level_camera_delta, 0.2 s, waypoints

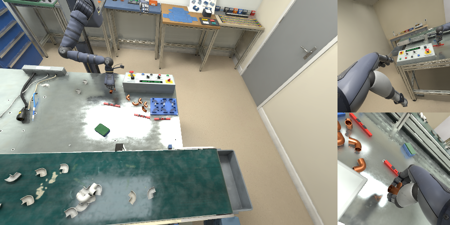R -351 942 830, 2 100 -3, 10 -3 -99, 8, tips 15 32 124, 16 64 126, 7 45 65, -10 42 58, -22 41 52. L -193 683 1691, -3 81 -58, -47 50 73, 96, tips 15 12 123, 21 -106 124, 4 -106 125, -13 -107 122, -28 -104 102. Base. Camera 1011, 11 83 55, 99 -13 0

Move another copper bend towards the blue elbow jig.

R542500456499484500492t501506499i500495498m500500500r500500500l501499501 L500500500i500500500m500500500 B500500500
